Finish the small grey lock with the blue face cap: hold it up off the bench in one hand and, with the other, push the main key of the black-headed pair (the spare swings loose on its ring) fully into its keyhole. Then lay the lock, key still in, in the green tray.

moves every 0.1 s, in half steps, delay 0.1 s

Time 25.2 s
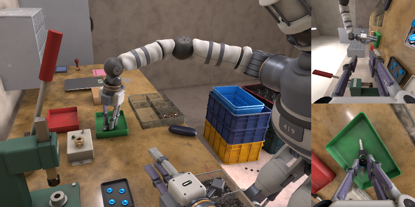C527 R457617445487599505592514464021e526548468 L502587352452501588505600502032e597588298

hold
R500500500500500500510
R500500500500500500508
hold
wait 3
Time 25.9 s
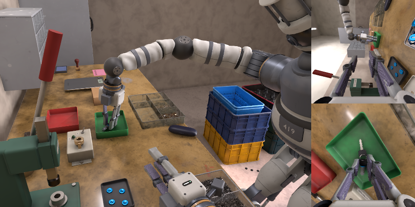C527 R457617445486599505592514464029e526548468 L502587352452501588505600502032e597588298

R501498498
R501484498
R503468500
R508446499
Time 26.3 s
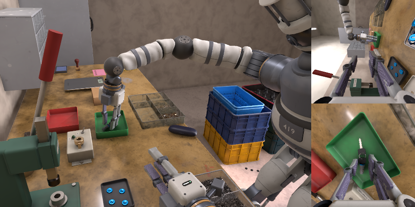C527 R457616444486599505592514464029e526547468 L502587352452501588505600502032e597588298

R518432496
R535422493
R547424490
R546434491e521458533
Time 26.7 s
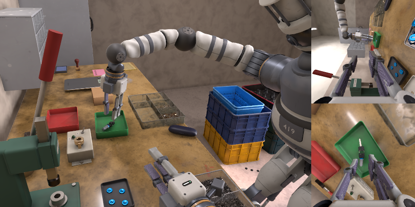C527 R462601443486599505592515464029e530535474 L502587352452501588505600502032e597588298

R536450494500500497500
R521474495
R508492499
hold
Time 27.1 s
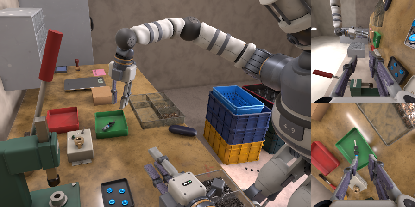C527 R468592442486599505592515464029e532531477 L502587352452501588505600502032e597588298

R500500500
hold
hold
hold
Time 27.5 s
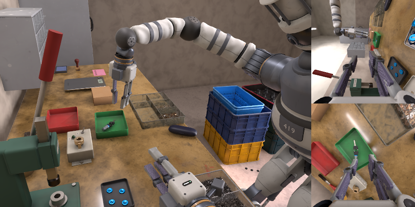C527 R469592442487599505592514464029e532531477 L502587352452501588505600502032e597588298

hold
hold
hold
hold
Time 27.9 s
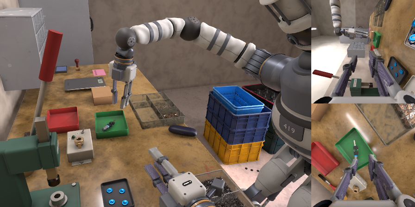C527 R469592442487599505592514464029e532532477 L502587352452501588505600502032e597588298

done
